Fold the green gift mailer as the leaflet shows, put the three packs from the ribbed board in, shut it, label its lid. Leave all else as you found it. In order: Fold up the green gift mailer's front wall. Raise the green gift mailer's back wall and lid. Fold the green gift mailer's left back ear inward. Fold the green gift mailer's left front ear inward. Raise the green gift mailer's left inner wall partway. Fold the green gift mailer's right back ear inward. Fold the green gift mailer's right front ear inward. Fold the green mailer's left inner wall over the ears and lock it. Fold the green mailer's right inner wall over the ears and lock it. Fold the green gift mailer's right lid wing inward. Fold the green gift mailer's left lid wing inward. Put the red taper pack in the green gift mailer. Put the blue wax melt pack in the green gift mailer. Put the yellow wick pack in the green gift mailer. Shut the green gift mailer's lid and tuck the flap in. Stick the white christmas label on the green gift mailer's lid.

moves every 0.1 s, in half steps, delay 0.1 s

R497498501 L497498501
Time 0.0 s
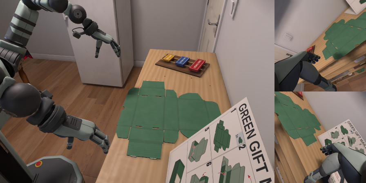C537 R464599322500600500600500505081t513490603i518589604m503590605r489590602e388541278 L464586432500600500400500495080t513510603i518411604m503411605r489410602e383532468

R497494501 L497494501
R497482501e503482502 L497482501e503484499
R497464501e503466502 L497466501e503466499
R497450501e503454502 L497450501e502456497
R497446501e501454503 L497446501e501454496
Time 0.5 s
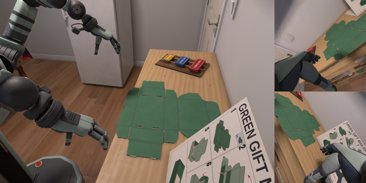C537 R464592322500600500600500505081t513490603i518589604m503590605r489590602e388535278 L464580433499600500400499495080t513510603i518411604m503411605r489410602e383526468

R499448502e502454504 L498448499e502456497
R499454502e503458502 L497456501e504458498
R497458501e503458502 L499458502e503460499
R498460499e502458501 L499458502e503460499
R497462501e503460499 L497462501e504460501
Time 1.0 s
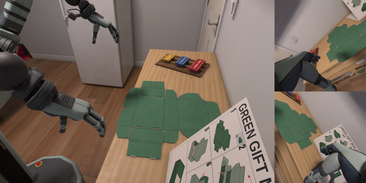C537 R464580322500600500600500505081t513490603i518589604m503590605r489590602e388523278 L465567433500600500400500495080t513510603i518411604m503411605r489410602e383514468

R497474501e506468499 L497476501e505466503
hold
hold
L497500501
hold
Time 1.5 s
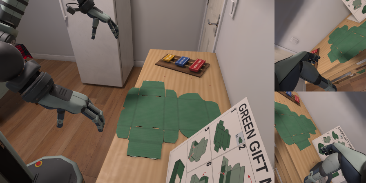C537 R464577322500600500600500505081t513490603i518589604m503590605r489590602e388519278 L465565433499600500400499495080t513510603i518411604m503411605r489410602e383510468

hold
B501501499
B506507495
B515516488
B524526480
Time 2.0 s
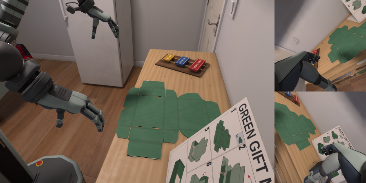C537 R464577322500600500600500503081t513490603i518589604m503590605r489590602e389519280 L467564432500600501400500496080t513510603i518411604m503411605r489410602e387510470

B531534473
B537541469
B542545465
B545547463
B545547462
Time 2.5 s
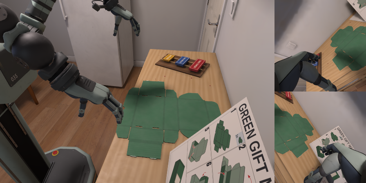C537 R478577330500600500600500492081t513490603i518589604m503590605r489590602e397519297 L493564440499600500400499508080t513510603i518411604m503411605r489410602e417510485

B543546464
B541543466
B536538470
B529531475
B521524482
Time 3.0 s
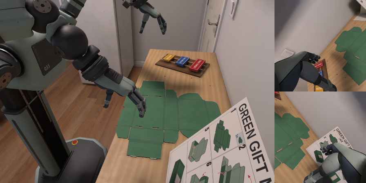C537 R491577336500600499598500480081t513490603i518589604m503590605r489590602e406519312 L520565443499600500402499520080t513510603i518411604m503411605r489410602e449510497

B512514489
hold
hold
hold
hold
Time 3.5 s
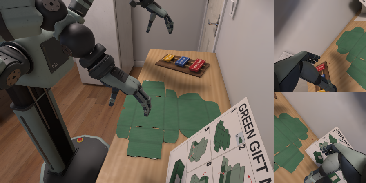C537 R492577336500600500598500478081t513490603i518589604m503590605r489590602e408519314 L522564442500600500402500522080t513510603i518411604m503411605r489410602e454510499

hold
hold
hold
hold
hold
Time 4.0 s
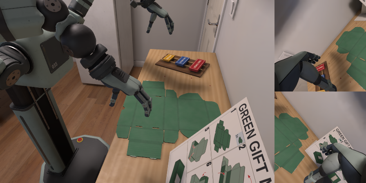C537 R493577336500600500598500478081t513490603i518589604m503590605r489590602e408519314 L523564443499600500402499522080t513510603i518411604m503411605r489410602e454510499

hold
R508518520500480500500 L482524483494514487500t500499500i500501500m500501500r500501500
R519538539498458499500 L464548464487530472500t500496501i500504501m500504500r500504500
R523544549499450497500 L455558456485536466500t500493501i500507501m500508500r500508500
R521544548499450497500 L456558454485538466500t500492501i500509501m500510500r500510500
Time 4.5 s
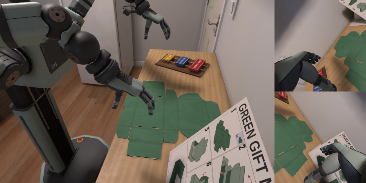C537 R496583342501600499600499502081t513490603i518589604m503590605r489590602e411522312 L518572436515599492409517537080t513507604i518415605m503414605r490414602e454515507

R522544546501450498500 L458558451485538466500t500493500i500506500m500511500r500511500
R522546546501448498500 L460558449483538467500t500495500i500504500m500505500r500505500
R522546546501448498500 L463560451483536467500t500495500i500504500m500505500r500504500
R522544546499450497500 L465558452483536467500t500495500i500502500m500501500r500502500
R520544545499452497500 L462556453483536467500t500482500i500510501m500506500
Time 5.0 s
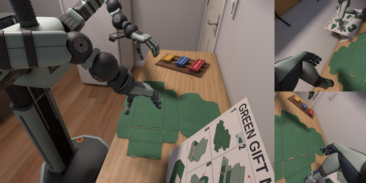C537 R503595354502600500589498546081t513490603i518589604m503590605r489590602e420528313 L508588422537588470436548560061t513498604i518423605m503424605r490424602e461532517

R520542545501452498500 L458556455483536467500t500498500i500502500m500501500
R520542542501452498500 L453556459485534466500
R520544542499452497500 L447556460485534466500
R522544543499452497500 L435556464485536466500
R520544545501450498500e560534536 L416558468483538464500
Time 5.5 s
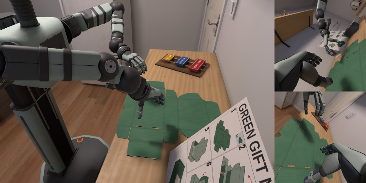C537 R509607366503600501560498580081t513490603i518589604m503590605r489590602e434534319 L495602410547570446473570567057t513495605i518426606m503426605r490425602e470562519

R520544545501450498500e562536541 L406560471481536463500t500501500
R520544545499450497500e563536549 L406558471481536463500
R520542545499450497500e563540557 L417558469483536464500
R520544545499452497500e560544562 L424560466485536466500
R514530529500468500500e540530548 L451540477489526476500
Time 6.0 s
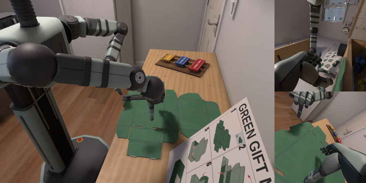C537 R515619378504600502518497598081t513490603i518589604m503590605r489590602e449544331 L473617401543545422518581556057t513496605i518426605m503426605r490425602e473586510

R504512512500486500500 L478516490
L492500497499502497500
hold
L498498499
hold
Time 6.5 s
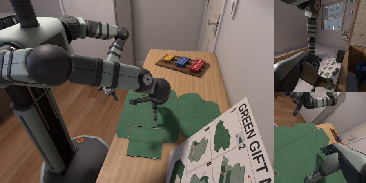C537 R516621380504600502511497599081t513490603i518589604m503590605r489590602e451545334 L470619400541541419524581553057t513496605i518426605m503426605r490425602e473588508

hold
R494514491500502500500 L498510499
R488528485500504500500 L498520496
R489534488 L496524495500502500500
R494530494 L496524495
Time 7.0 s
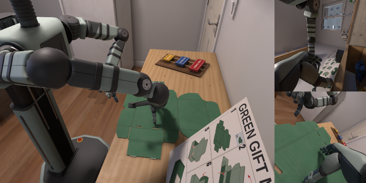C537 R515626378504600502513497599081t513490603i518589604m503590605r489590602e451547333 L470623399541541419525581553057t513496605i518426605m503426605r490425602e473590506

R498516499 L499526497
R496512499 L499526497
R483512501499504502500 L501526496
R466512504499506502500 L501524496
R455512506 L498514496
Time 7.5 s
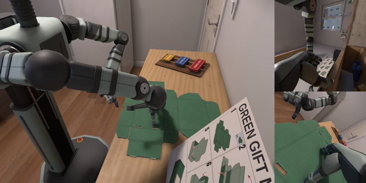C537 R513626378505600502515497599081t509488603i518589604m502590605r489590602e450546331 L470630398541541418525581553057t513496605i518426605m503426605r490425602e473594503

R452512507501504503500t505502501
R466510504m502499501
Rt507503501
Rt508503502m502498501
Rt508504502
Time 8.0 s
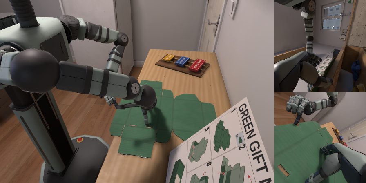C537 R507626379505600502517497599081t509487602i518589604m503591605r489590602e447544328 L470630398541541418525581553057t513496605i518426605m503426605r490425602e473595503

R494512498t508504502m502497501 L503498499500502500500
R494514498t508505502 L522496500500504500500e501490506
R496518499t508505502 L542494499500504500500
R497522498t508505502m501496501 L540484498500504500500
R497526498t508506502 L528472497
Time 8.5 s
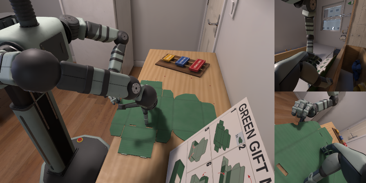C537 R508626379505600503517496599081t512487602i518589604m505591605r489590602e447545328 L476629398538541417526581552057t513496605i518426605m503426605r490425602e474591504

Rm499496502 L518458498
Rt507508503 L511446498503502499500
L516442494
Rt506509503m498496502 L523444491506506499500t497498500
Rt506509503m497496502 L529454488516512498500
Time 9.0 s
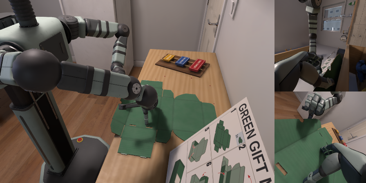C537 R508626380506600503516496599081t513487602i518589604m505590605r489590602e448545328 L481617397536543417528580553061t515499604i518426605m503426605r490425602e476581506

Rt506510503 L535466487526520498500t496496500
L539480485531522497500t494493500
Rt506510503 L543492483532524495500t492491500
Rt505511503m500495501 L546504482531522494500t489490500
L546516482528520494500t488491500
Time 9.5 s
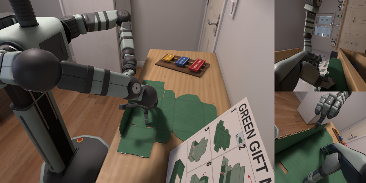C537 R508626380506600503516496599081t513488603i518589604m502591605r489590602e448545328 L489613394522562425540564565058t519497604i518426605m503426605r490425602e480562503

L542526485521514494500t487493500
R493526496499502504500t506512503 L536530490512508496500t488497500
Rm501494501 L522522496t490501500
Rm501494501 L508512498t492506500
Rt505512503 L498500499497496501500t493510500e498514511
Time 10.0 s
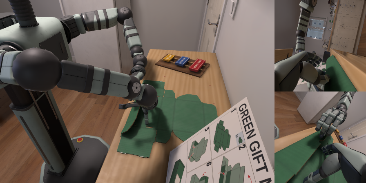C537 R508626380506600502517497599081t513488603i518589604m502591605r489590602e448545329 L495617393518569430546557568047t511485605i518426605m503426605r490425602e482560497

Rt505513504m501493502 L487490501492494502500t493512499e494514520
Rm502493502 L479484506487492501500t494513499
L474484509487490501500t497512498
Rt504513503m501492502 L473488511484488502500t498511499
Rm501491502 L471494512481486504500t500509499
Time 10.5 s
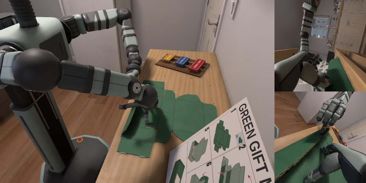C537 R509626379506600502517497598081t514489603i518589604m503592605r489590602e448545329 L490612394523561425540564565058t507496604i518426605m503426605r490425602e480563503

L471500512479484503500t501506499
L474500514482486502500t503504499
R487516498501502503500t504514504m501490502 L481486533487490501500t503501500
R483506501501504503500 L485470555t503500500
R478500504503506507500 L487460566496498499500t502497501
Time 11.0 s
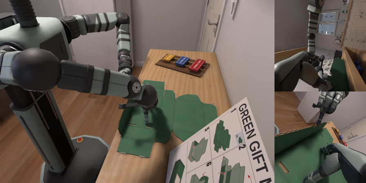C537 R508626379505600502518497598081t512492604i518589604m503590605r489590602e447544328 L484609401530552420532573560063t511502604i518426605m503426605r490425602e474567513

R471496512502506511500 L492460569498498503500t502499501i500497500m500496500r500497500
R465496520503506517500t504507502 L524470564505500511500t501502501i500493500m500493500r500493500
R462498528504506519500t503503501m500501500 L559482556511504519500t501506500i500490500m500490500r500491500
R462500532506506523500t501499500m499506499 L580490553515504524500t500509499i500490499m500489500r500492500
R460502531505504525500t500496499m499507499e508514503 L583492553515504527500t500508499i500492499m500491500r500491500
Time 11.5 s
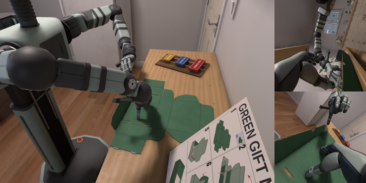C537 R499625385490599505524498597073t516500606i518589604m504584607r489590602e446543328 L494603418523559423524573563077t513506604i518415605m503416605r490416602e464560525

R456502526504504519500t498493498m499507498 L578490552515504527500
R455502520502502511500t497491498m500505499 L578490552517504526500
R455502513501502506500t497492498m501503499 L576492548515504524500
R456500512 L574492544514502526500
R456500509500502500500 L564498538513500528500
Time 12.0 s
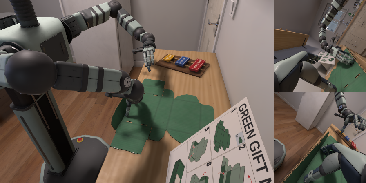C537 R488626390480598507526498596081t514490604i518589604m503592605r489590602e445544325 L514601432504572431509568572080t512511603i518413605m503411605r489410602e466556523

R456500509500502500500 L555502529512498529500
R458498508m500499501 L544508517509496530500
R460498509m500498501 L535510509508494532500
R467500507500502500500 L526514501507494533500
R478500504t499506501i500499500m500497500r500498500 L519518493505492532500
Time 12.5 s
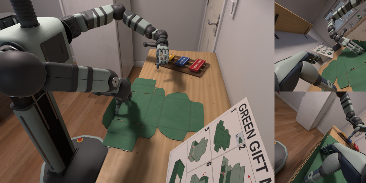C537 R478626393481598507528498596081t513489603i517589604m504591605r489590602e441542321 L525603437485576437488562578080t512511603i518413605m503411605r489410602e472559516

R506500499t499509501i500495501m500493500r500495500 L514520490505490532500
R531500494498504499500t499512501i500492501m500490500r500492500 L514520490504490534500
R531498494497516498500t500512500i500490500m500489500r500490500 L516522491504490534500
R519498496495526497500t500512500i500490500m499488500r500489500 L514522490504490534500
R507498497495532497500t500506500i500490500m499488500r500489500e492502490 L512520489504490534500
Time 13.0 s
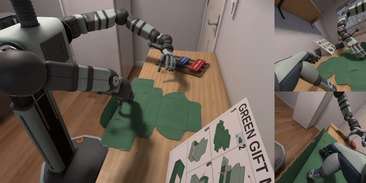C537 R483626392483598508538500593061t513505604i517577605m504579605r490579602e441542322 L530609434467571438463551578080t512511603i518413605m503411605r489410602e475565511

R501498498495536497500t500505500i500494500m499489500r500490500 L512518489504490534500
R500498500493536496500t500504500i500494500m500495500r500495500 L514520490505490532500
R502496501494536494500t500501500i500499500r500496500 L514520490505490532500
R502496501494536494500t501517498i500491500m500497500 L513522492504490534500
R502496501493536496500t502531492i500483498m500492499 L513520492505490532500
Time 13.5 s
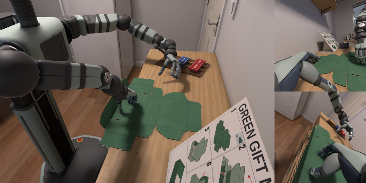C537 R484625392489599507566502575045t513512604i517569605m503570605r490569602e439540320 L533615432452560436443533575080t512511603i518413605m503411605r489410602e479571505

R501496503493536496500t500501500i500499500m500499500 L506512494504494519500
R501496503493536496500t499489501i500504500m500500501e510492514 L499502497
R499496502493538496500m500503501
R500498500493538496500 L497496498500500500500
R502498501494536494500 L498498499
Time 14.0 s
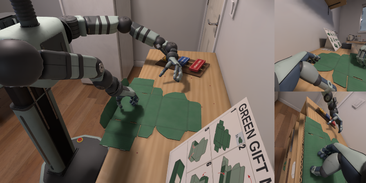C537 R485624393495600504588502548042t512513604i517567605m503568605r490568602e442536325 L534616431448557436438526574080t512511603i518413605m503411605r489410602e479573503

R502498501495536497500
R501496503495536497500
R501496503493534496500
R499498502495522497500
hold
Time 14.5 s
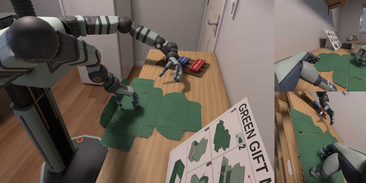C537 R486624393500600500598500521043t512512604i517567605m503568605r490568602e447531338 L534616431448556436438526574080t512511603i518413605m503411605r489410602e479573503

hold
hold
hold
L496498499
R496498499 L493496500
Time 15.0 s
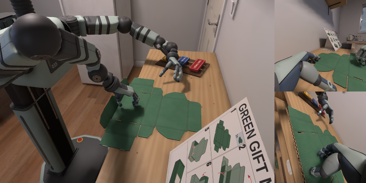C537 R486624393500600500598500521043t512512604i517567605m503568605r490568602e447531339 L534616431448556436438526574080t512511603i518413605m503411605r489410602e479573503

hold
hold
R497498498
hold
R497500501 L498500499
R500506507500502500500 L503510502500502500500
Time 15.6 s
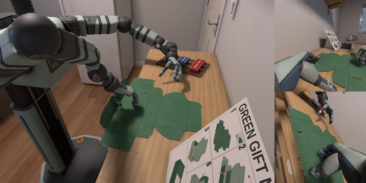C537 R486624393500600500598500521043t512512604i517567605m503568605r490568602e447530338 L534616431448556436438526574080t512511603i518413605m503411605r489410602e479573503

R504512515500504500500 L510522507500504500500
R507516519500506500500 L512530511500506500500
R506516521499506497500 L512528511500506500500
R497510512496504485500 L507516504
R488510507493502474500t502500501
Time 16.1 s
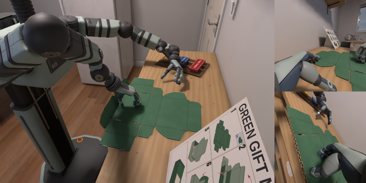C537 R488626397502600499599498517044t509510604i517566605m503566605r490568602e451531347 L537622433445556438441526576080t512511603i518413605m503411605r489410602e481580495

R486512503492500466500t504501501
R486512503490500464500t505501501i501501501 L497498501
R487516501488500463500t506501501i501501501m500502501
R489516502489500466500t507500501 L498500496
R493514503494498479500m500501500e511542602 L494500477
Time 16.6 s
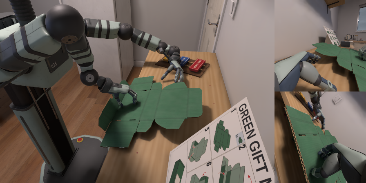C537 R486625397534594490593469518043t510512604i518568606m503568606r490568602e456533374 L537622433445556438441526576080t512511603i518413605m503411605r489410602e481580495

R498514503t507499501e507530536 L488500453
Rt508499501 L484498441
Rt507499500i501500500m500499500 L482498440
R501512498500502500500t507499500 L483500443
R502514497501502503500 L485498447
